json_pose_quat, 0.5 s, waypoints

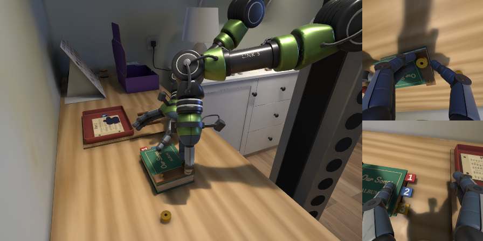R 547 42 52, 75 36 -56, 49 -87 9, 119, tips 0 -69 145, 12 68 147, -12 68 147. L 452 210 65, 0 -8 -100, 11 99 -8, 30, tips 0 25 145, 12 -22 146, -12 -22 146. Base. Camera 543 636 423, -15 -87 -47, -99 16 2
{"right": {"position": [0.547, 0.042, 0.052], "rotation": [0.080, -0.850, -0.243, -0.461], "gripper": 0.119, "thumb": [0.000, -0.069, 0.145], "index": [0.012, 0.068, 0.147], "middle": [-0.012, 0.068, 0.147]}, "left": {"position": [0.452, 0.210, 0.065], "rotation": [0.000, -0.055, -0.998, 0.039], "gripper": 0.030, "thumb": [0.000, 0.025, 0.145], "index": [0.012, -0.022, 0.146], "middle": [-0.012, -0.022, 0.146]}, "base": [0.000, 0.000, 0.000]}

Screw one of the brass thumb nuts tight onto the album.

{"right": {"position": [0.546, 0.039, 0.044], "rotation": [0.056, -0.849, -0.252, -0.460], "gripper": 0.105, "thumb": [0.000, -0.063, 0.147], "index": [0.012, 0.068, 0.146], "middle": [-0.012, 0.068, 0.146]}, "left": {"position": [0.451, 0.210, 0.065], "rotation": [-0.019, 0.545, -0.838, 0.034], "index": [0.012, -0.022, 0.147]}}
